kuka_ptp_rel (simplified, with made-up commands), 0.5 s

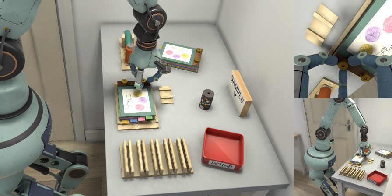R joints -14 16 126 -5 29 -167, 345 90 837, -1 0 -100, -100 -9 1, 23, tips 0 -20 132, 17 10 133, -17 10 132. Torso joints 213. Base. Camera 199 -667 1558, 15 68 -72, 99 -14 7

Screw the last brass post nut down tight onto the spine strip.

PTP_REL {A1 -0.09, A2 -0.06, A3 0.13, A4 -0.01, A5 -0.06, A6 1.94}
GRIP(14.3)
SET_thumb({thumb_x 0.0, thumb_y 5.2, thumb_z 0.0})
SET_index({index_x -4.1, index_y -2.0, index_z 0.1})
SET_middle({middle_x 4.1, middle_y -2.0, middle_z 0.1})
